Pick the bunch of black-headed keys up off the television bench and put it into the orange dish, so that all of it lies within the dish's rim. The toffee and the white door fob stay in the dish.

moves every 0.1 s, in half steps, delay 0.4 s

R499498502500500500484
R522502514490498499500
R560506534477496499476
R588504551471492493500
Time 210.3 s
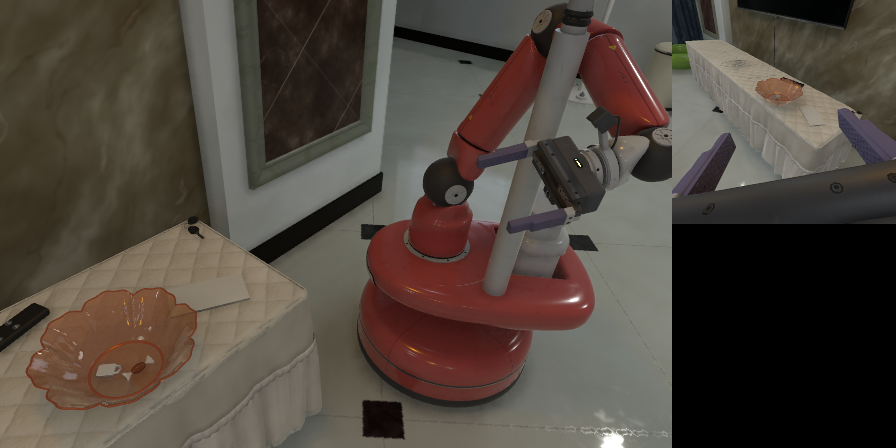C536 R560593389404524488481468593110e607557480

R597500553475492489482
R597498553480492483500
R598494552486490480482
R596490555491488476500
R596486557495488472500
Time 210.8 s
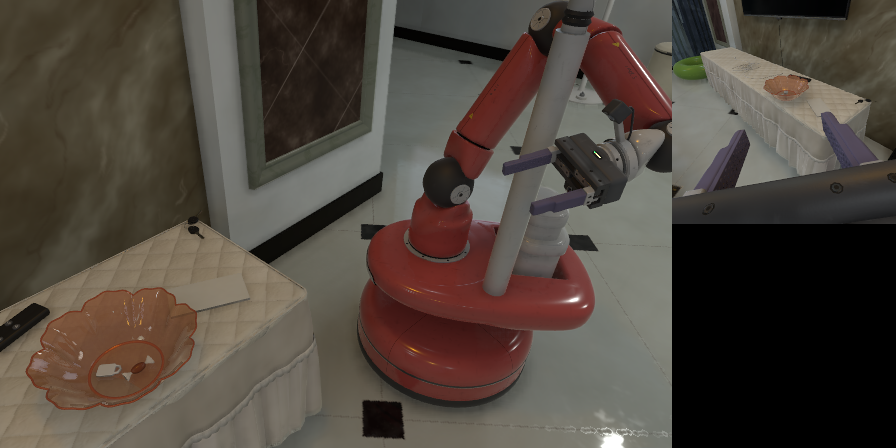C536 R573594397405525481476483596071e609557488

R589484562498488469500
R584484568501488466500
R574488576499486465500
R562492584498488463500
R539496595493490465500
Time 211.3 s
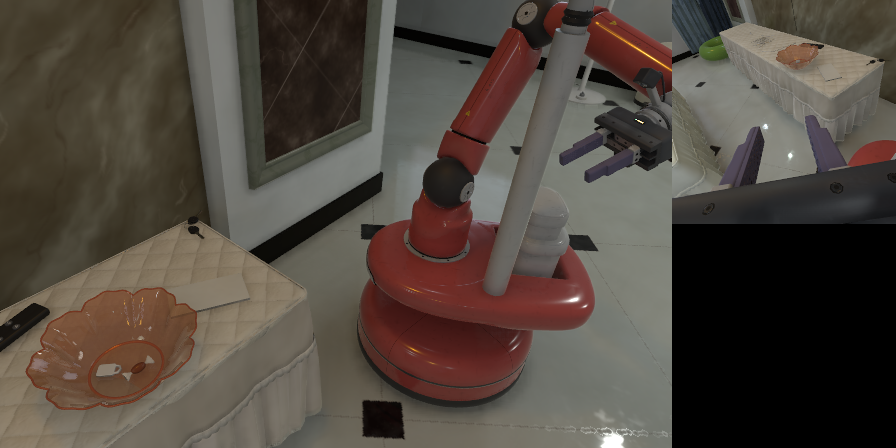C536 R599592411415541468465499594045e605557502

R517502602488494465500
R494510607483498471500
R476516604480502474500
R457518598479504479500
R444518592476508482500
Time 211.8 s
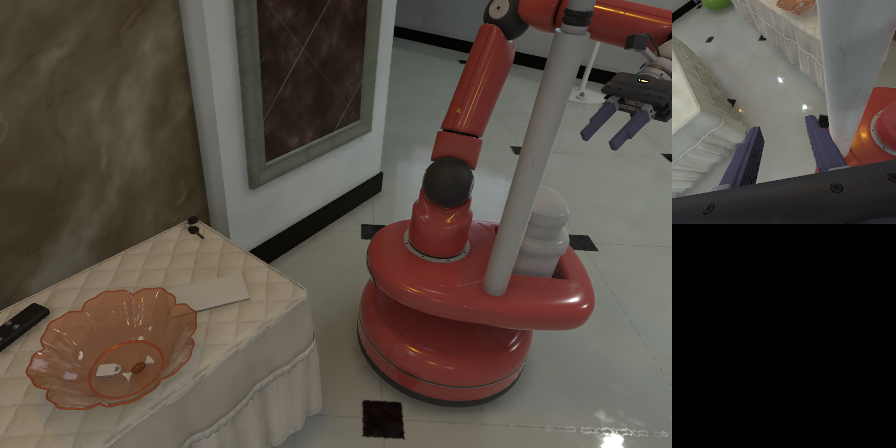C536 R615590433435564458456515589045e594558517

R433520582473514485500
R421520575474518488500
R412516558474522490500
R405512539474526493500
R402504512479530497500
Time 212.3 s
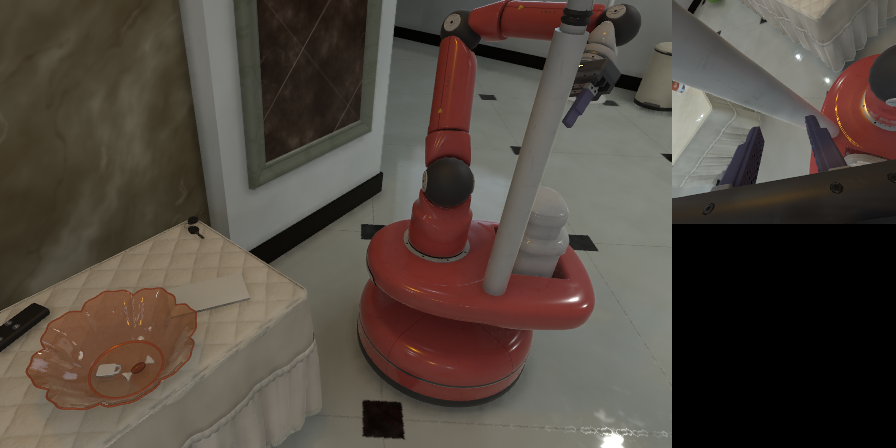C536 R606594458448566446465541584045e579574548

R399498488482534500500
R400494465487536502500
R401492453492536503500
R397496447499534504500
R396500449503532505500
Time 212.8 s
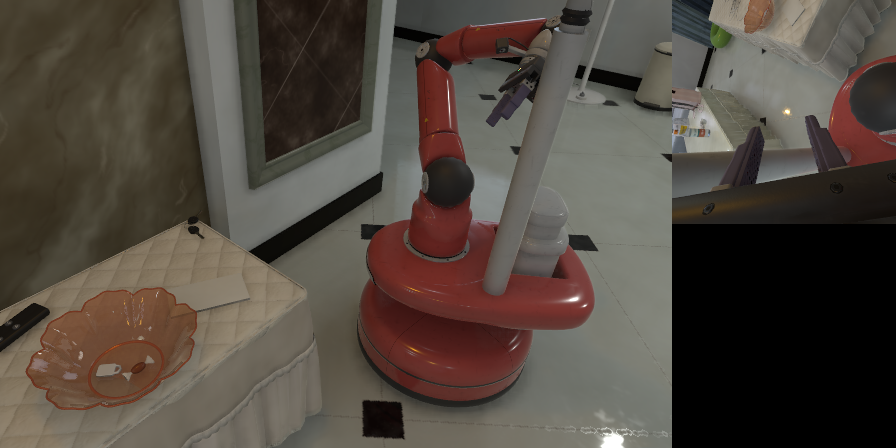C536 R582598469440557444487562578045e568595566

R395506453506528505500
R395510459509526505500
R394516466510522504500
R391522473513518503500
R390528483514516502500
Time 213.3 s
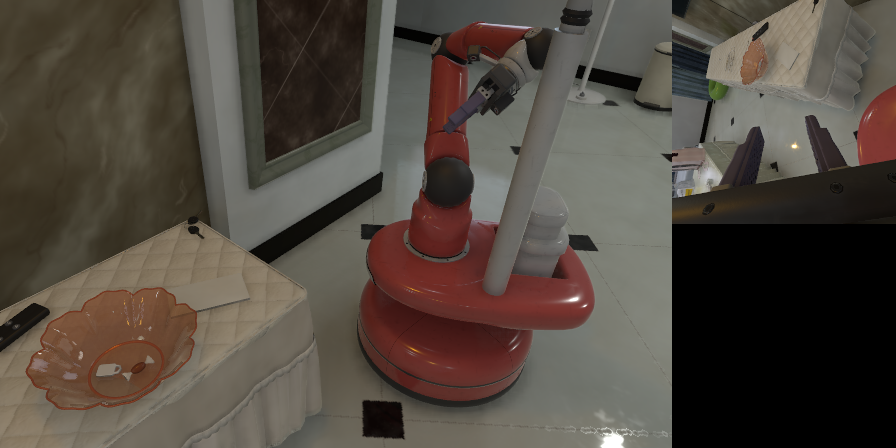C536 R555598457424554463508564576045e578589562

R392532490516514500500e502448443
R392534496517512502500e495450442
R391536500517510502500e493452438
R393538507518510500500e494454434
R393540510517508499500e491452428
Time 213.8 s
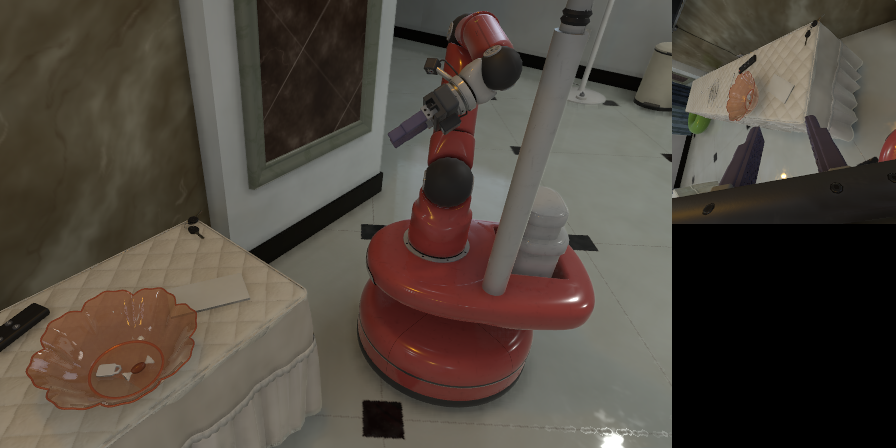C536 R527604451419556483522556580045e584575549

R394542511517506499500e485452423
R396544515518506500500e480454416
R396544518518506500500e474458408
R396544518517506499500
R398546519517504499500
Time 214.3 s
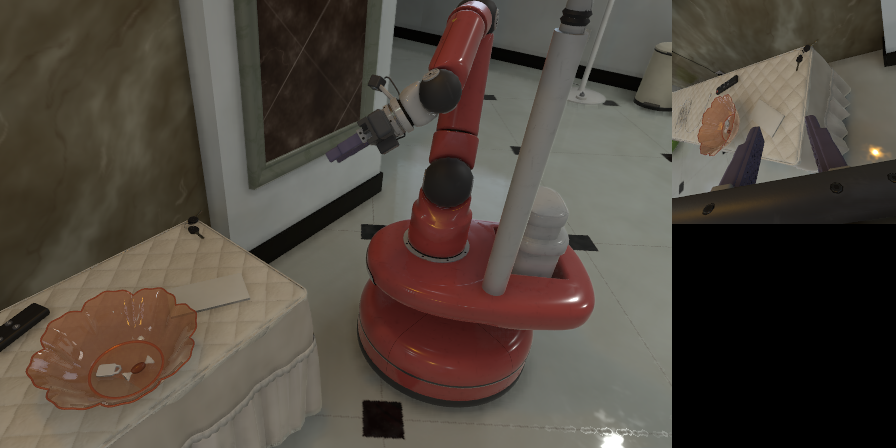C536 R499614452419559498529543585045e582563533

R398548522518504497500
R400552524518504497500
R402552523518504497500
R404554525518502497500
R405556526517502499500
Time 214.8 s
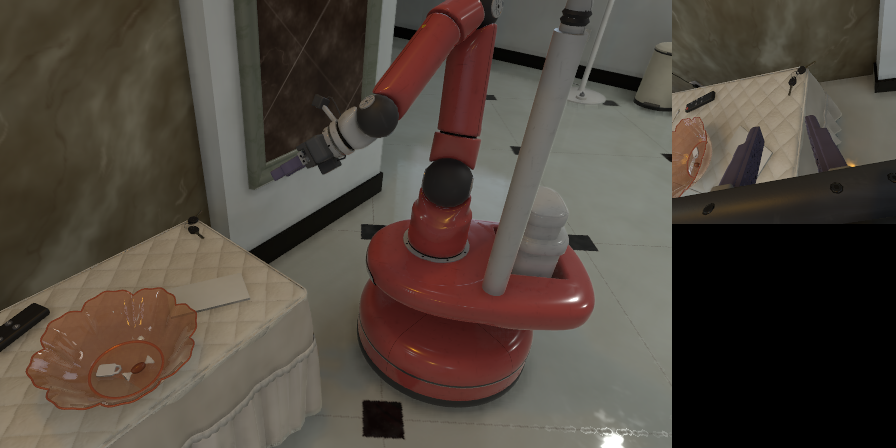C536 R473627457421560511534529589045e574552509

R405558526517502499500
R408562526517502496500e414540374
R414566525515502498500
R418570524515500498500
R429574523513500498500
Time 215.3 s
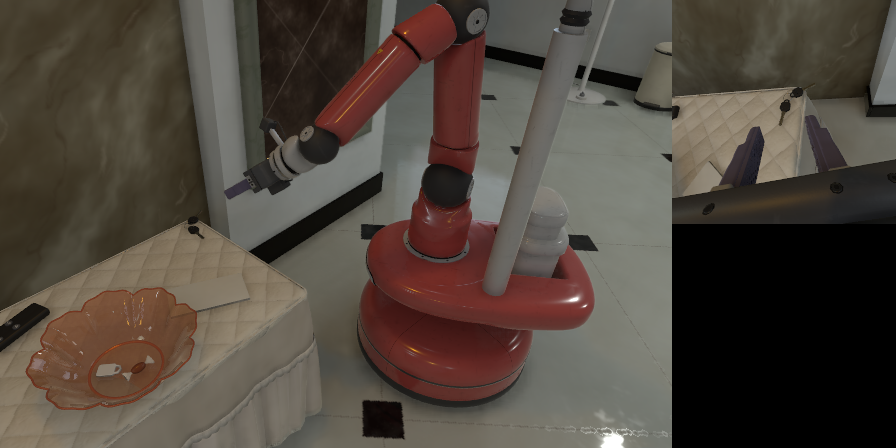C536 R448641463423559523538514591045e559550476

R443580519510500498500
R464564511
R485530505
R499504502
hold
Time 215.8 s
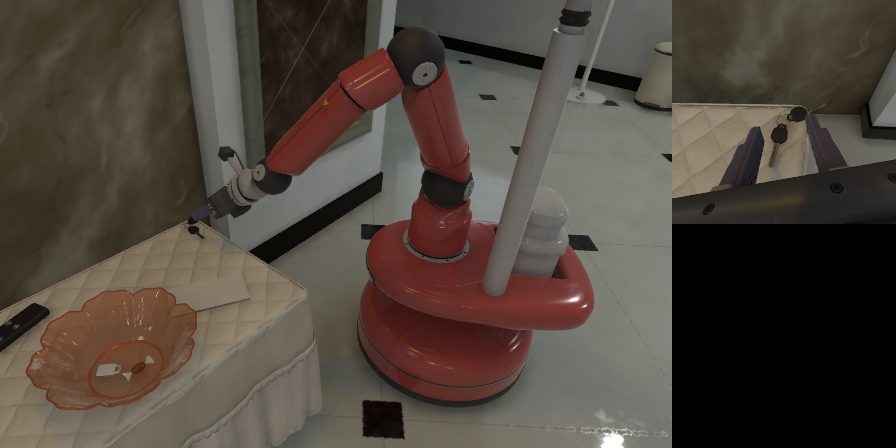C536 R427660469425558531540502592045e536563450

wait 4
R502496501
hold
hold
hold
R489508491
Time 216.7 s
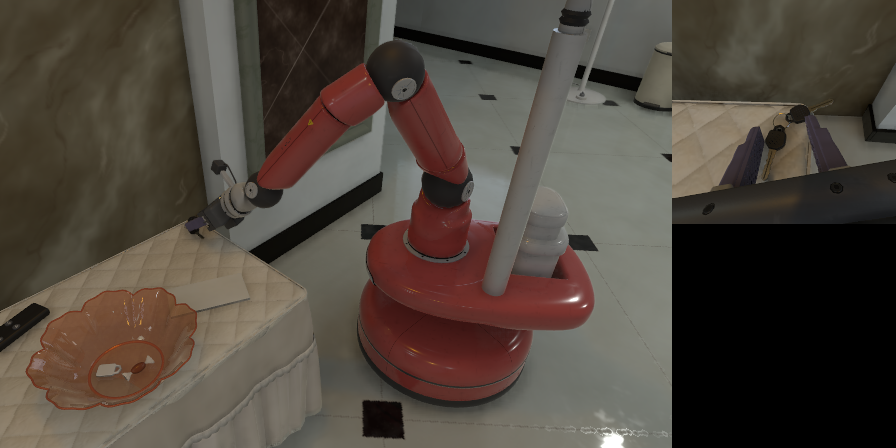C536 R424666470425558532539500592045e528568447

R481516486
R485518487
R495514496
hold
R502502501
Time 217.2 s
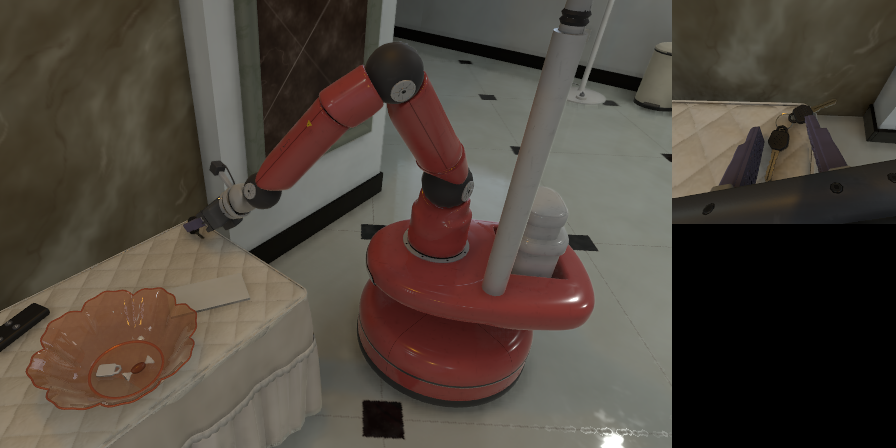C536 R423667469425558532539500592045e528569446

hold
R502502501500500500460
R502502501500500500460
R500502497498500499461
hold
hold
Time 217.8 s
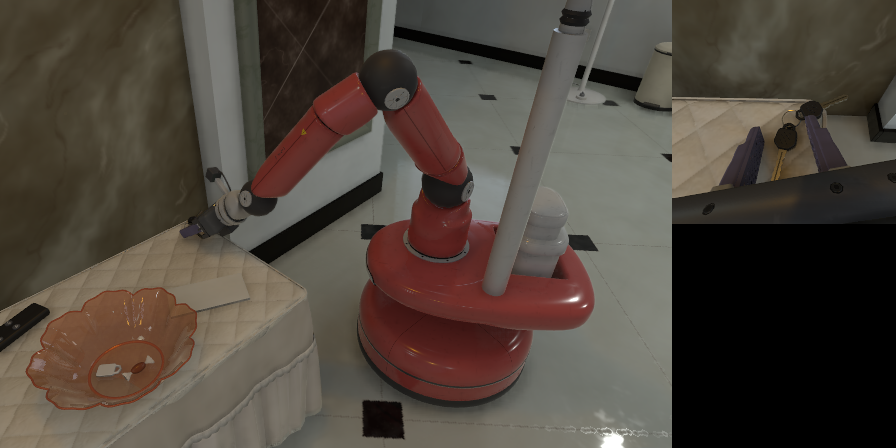C536 R421669468425558532540500592045e525571445

hold
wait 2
R500486500
R500470500
R500454503
R502452501e527486497
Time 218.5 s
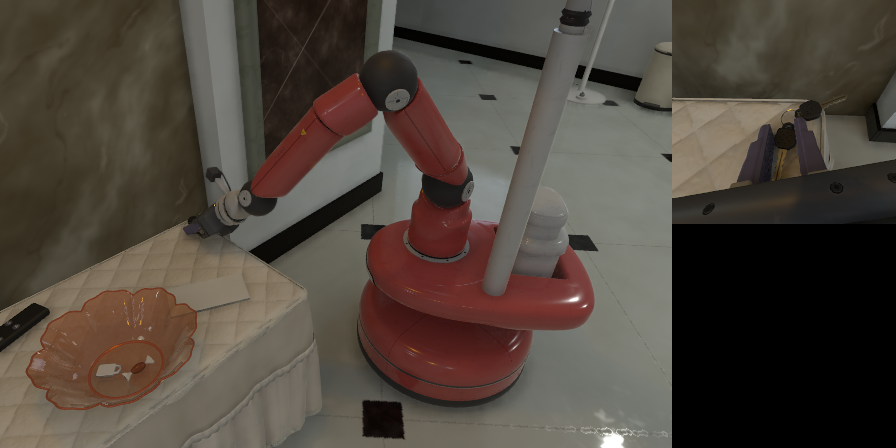C536 R422669468425558533540500592023e525572444

R500460500e522490496
R500474500e513494498
R500486503
hold
hold
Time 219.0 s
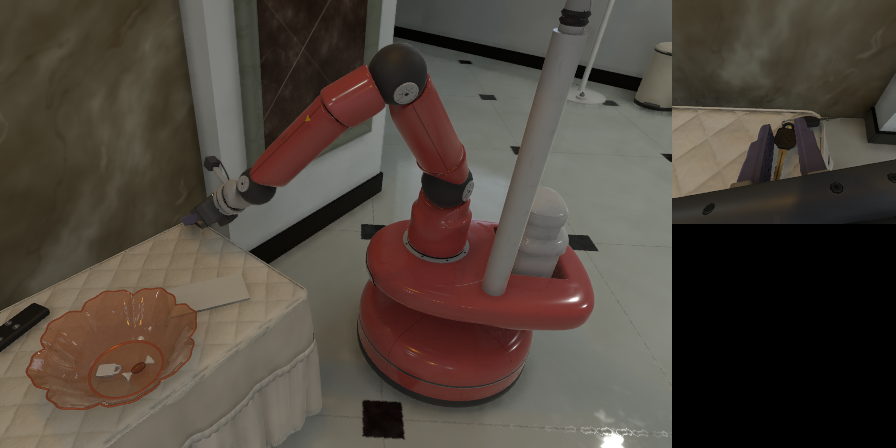C536 R421662468425558532540500592023e530569445

hold
R494476458500492500500
R486454416498484499500
R482442396500480497500
R481442401500480497500
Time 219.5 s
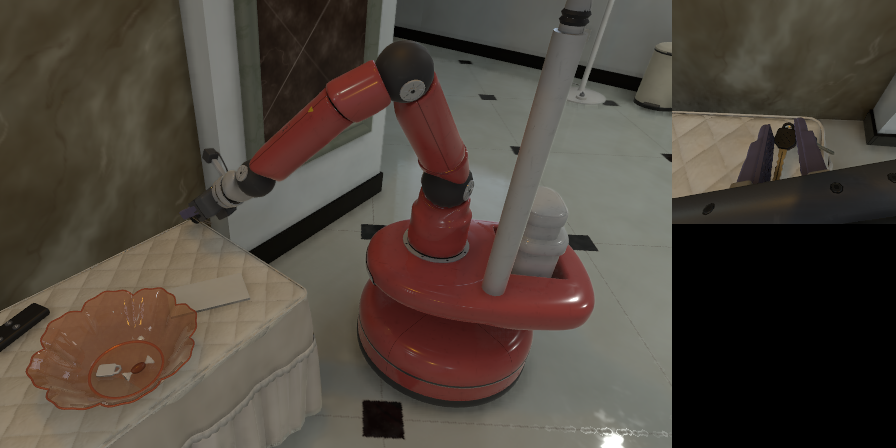C536 R421658468425558532540500592023e532568445

R481444398498480496500
R481442398498480496500
R481442398498480499500
R481442398498480499500
R482446396500480497500
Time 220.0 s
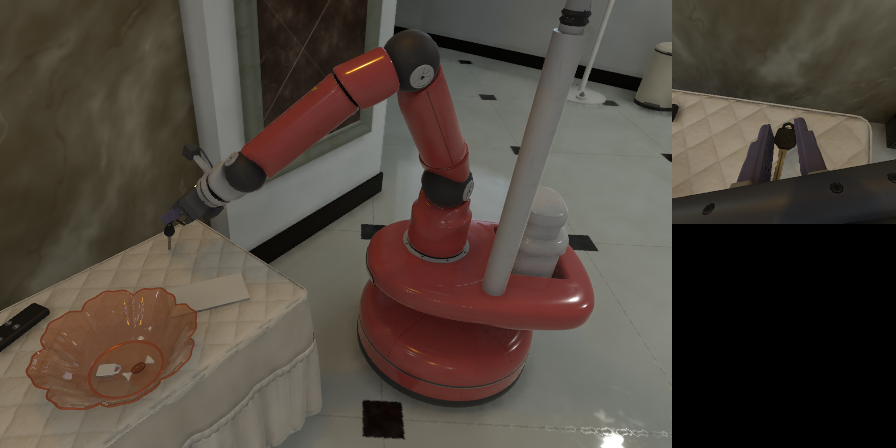C536 R417647446423560521526500596023e534564449

R481446398500480494500
R482454393499476492500
R480464392499474489500
R480476392500472482500
R481490398501470477500
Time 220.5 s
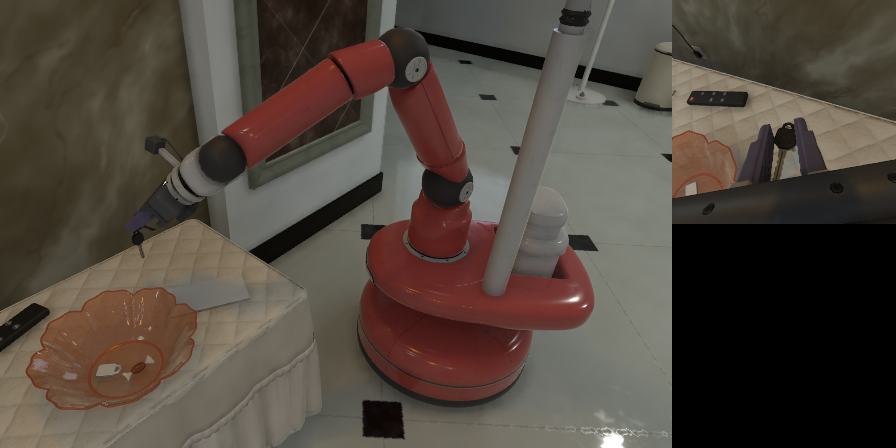C536 R412632418422563507509500600023e531564453

R487512406503470476500
R494532415503472479500
R503554433503480481500
R511568454503488484500
R522572469504492490500
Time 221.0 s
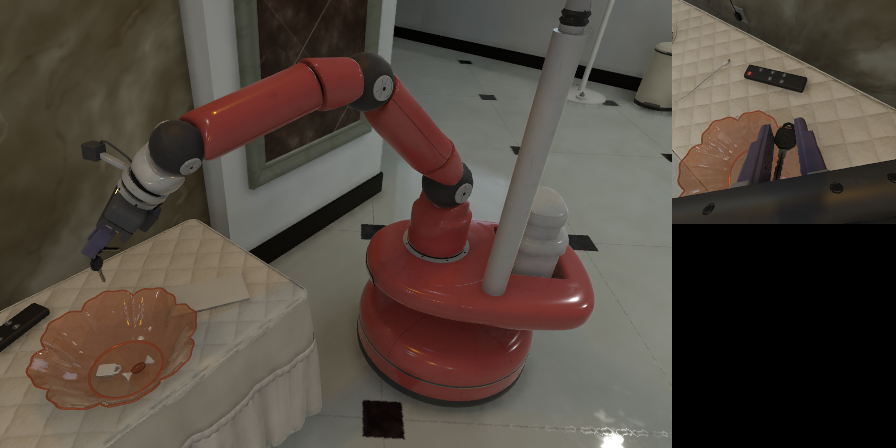C536 R407627391434575490485500599023e516574451

R531566480501492493500
R543548490
R550530501
R554516505
R554514505
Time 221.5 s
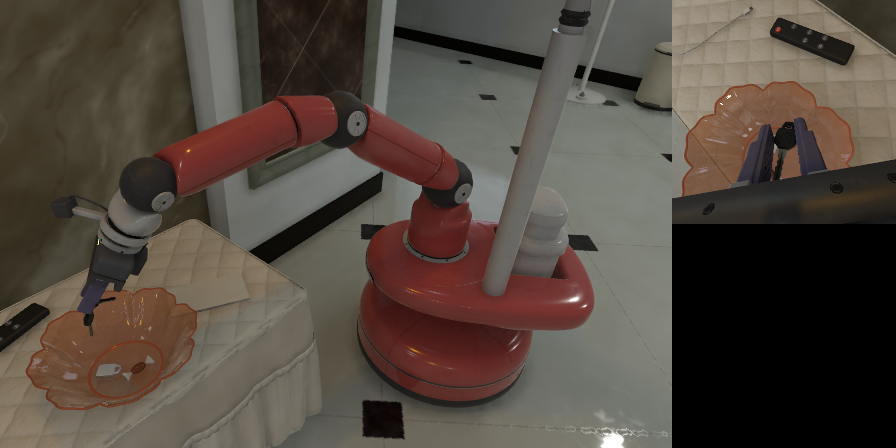C536 R409643376448584484471500596023e505589444

R554522505501500498500
R551538505e529482491
R537552503e519494485
R524554503
R511544502
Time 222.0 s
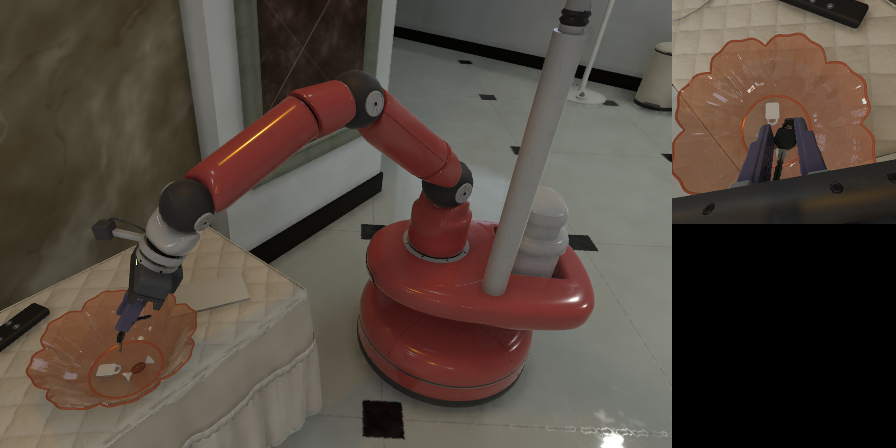C536 R422650376448584483470501595023e512581446

R504526501
hold
R502500501
hold
hold
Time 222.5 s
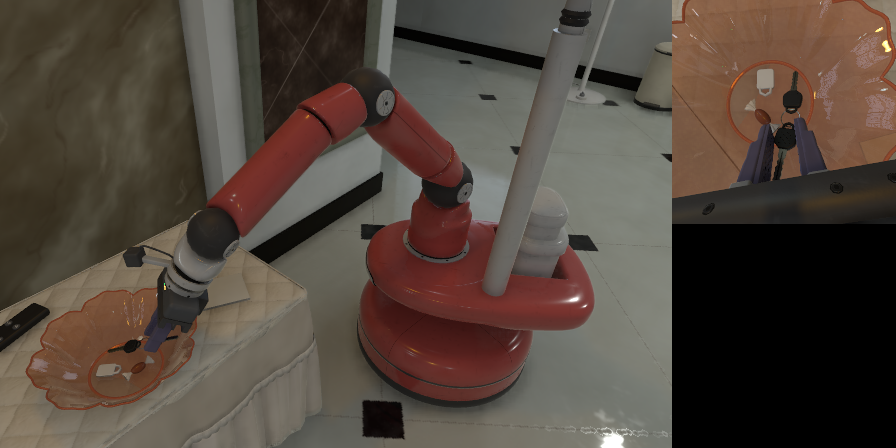C536 R429663377449585483470500595023e516578444

R502496501500500500513
hold
hold
hold
R502494501
R506470502
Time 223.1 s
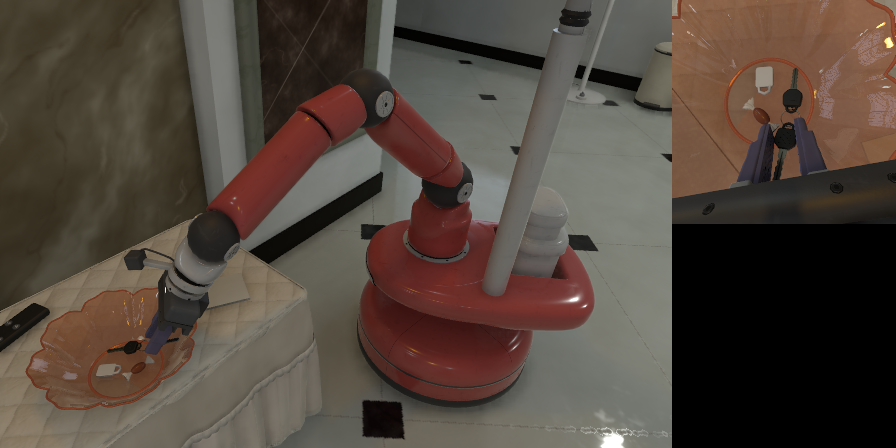C536 R429664377449585483470500595024e516579443

R513442503500500503508
R520424507498500509500
R529424509495500514513
R536424513492500522500
R543426514491500529513
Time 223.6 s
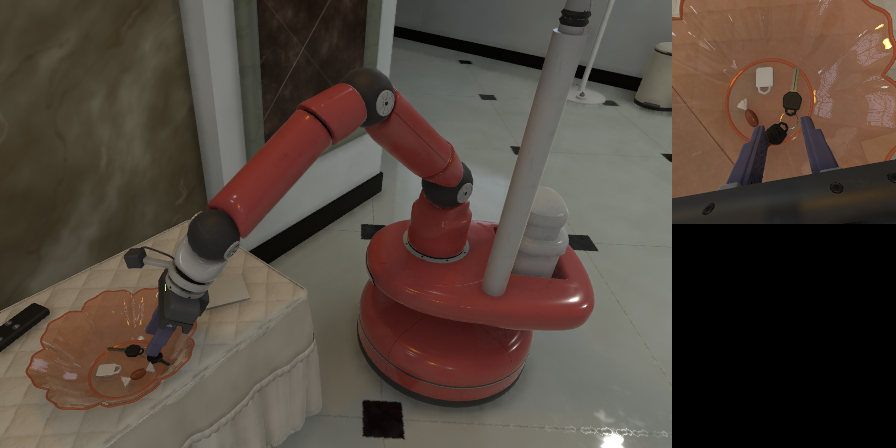C536 R430662377449585484470500595036e517578444

R545426515491500532500
R542432513492500527500
R526458510494500516500
hold
R502500501
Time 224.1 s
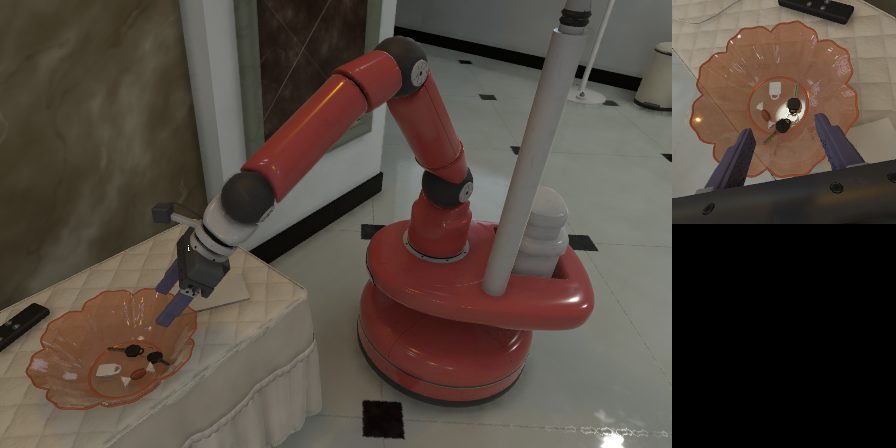C536 R437642379437575479470500595070e532565449

hold
hold
hold
hold
hold
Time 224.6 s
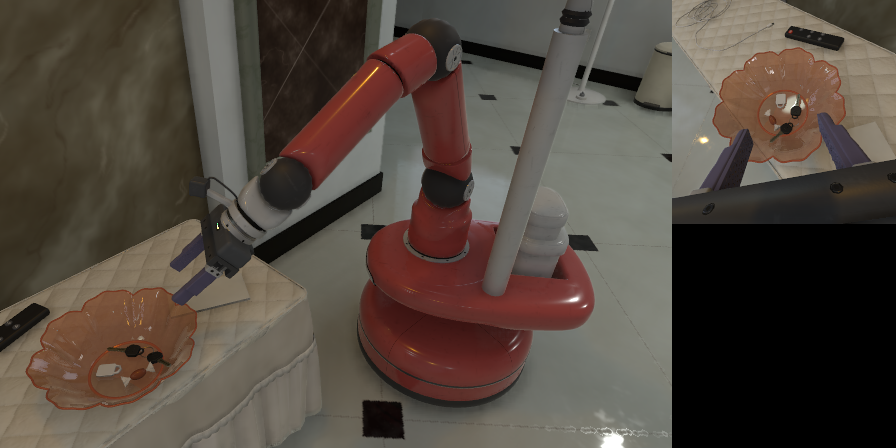C536 R443634381428565476469501595070e543560451

hold
hold
hold
hold
hold
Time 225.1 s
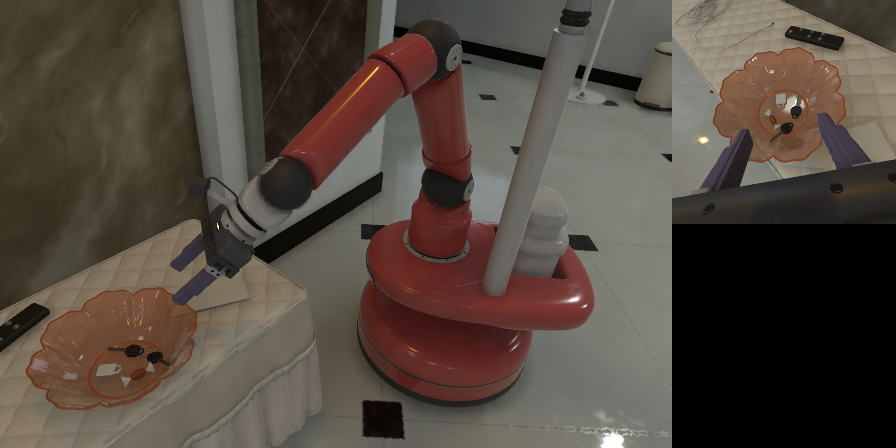C536 R443633381428565476469501595070e543560451

hold
hold
hold
hold
hold
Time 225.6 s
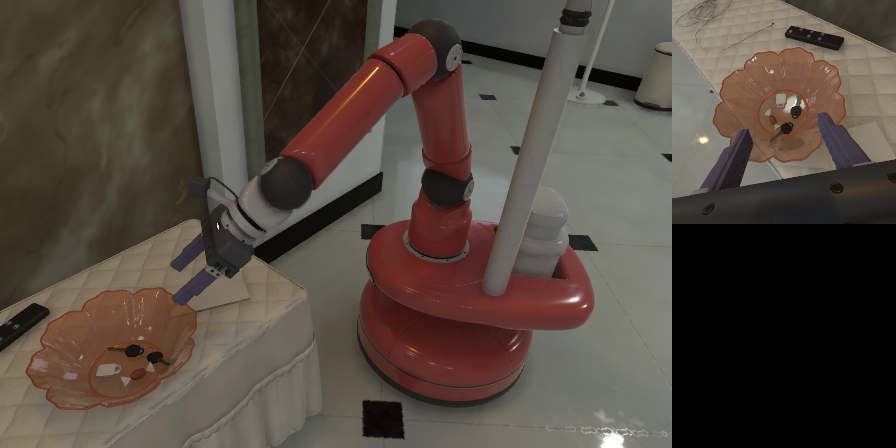C536 R443633381428565476469501595070e543560451

done
